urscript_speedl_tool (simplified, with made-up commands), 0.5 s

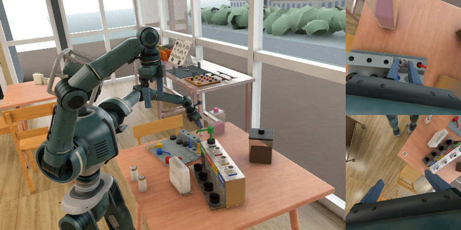R -92 337 976, 0 100 0, 30 0 95, 110. L 107 835 1787, 37 91 18, 44 0 -90, 23. Base. Camera 1804, -3 38 92, 100 8 0

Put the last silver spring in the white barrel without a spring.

right: speedl(in_tool([0.000, 0.000, 0.000, 0.00, 0.00, 0.00]), a=5)
right: rq_move(0)
left: speedl(in_tool([0.105, 0.153, -0.119, -0.06, 0.00, 0.12]), a=5)
left: rq_move(206)
set_base([0.000, 0.000, 0.000])
